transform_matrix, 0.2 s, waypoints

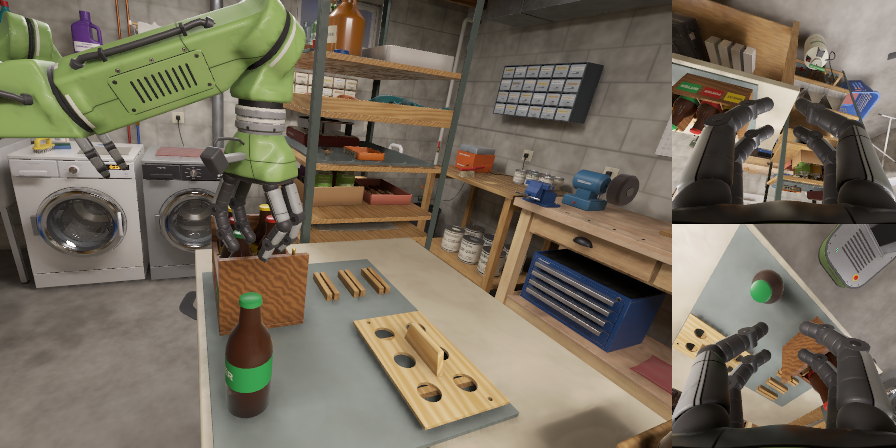R 582 -232 233, 0 0 -100, -71 71 0, 34, tips 19 -25 146, 18 25 146, -18 24 147, -18 -24 147. L 341 188 240, 44 0 -90, -21 97 -10, 23, tips 19 20 146, 18 -20 147, -18 -20 146, -18 20 146. Base. Camera 505 -670 431, 38 86 -34, 93 -36 11
right matrix: -0.706 -0.708 0.001 0.582 -0.708 0.706 0.002 -0.232 -0.002 0.000 -1.000 0.233; gripper: 0.034; thumb: 0.019 -0.025 0.146; index: 0.018 0.025 0.146; middle: -0.018 0.024 0.147; ring: -0.018 -0.024 0.147
left matrix: -0.873 -0.213 0.438 0.341 -0.237 0.972 0.000 0.188 -0.426 -0.103 -0.899 0.240; gripper: 0.023; thumb: 0.019 0.020 0.146; index: 0.018 -0.020 0.147; middle: -0.018 -0.020 0.146; ring: -0.018 0.020 0.146
base: 0.000 0.000 0.000

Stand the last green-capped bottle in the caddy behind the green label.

right matrix: -0.706 -0.708 -0.004 0.570 -0.708 0.706 -0.004 -0.274 0.006 0.000 -1.000 0.223; ring: -0.018 -0.025 0.147
left matrix: -0.872 -0.213 0.440 0.341 -0.237 0.972 0.001 0.188 -0.427 -0.103 -0.898 0.240; index: 0.018 -0.019 0.147
